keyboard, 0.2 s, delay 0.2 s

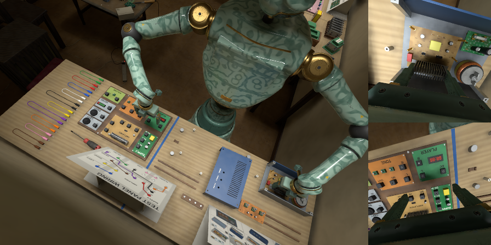R -99 904 472, 1 100 -1, 89 -1 -46, 110. L 586 971 130, 0 100 2, 88 0 -47, 71. Base. Camera 1034, 9 89 44, 100 -10 0

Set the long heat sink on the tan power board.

L> f5 x10
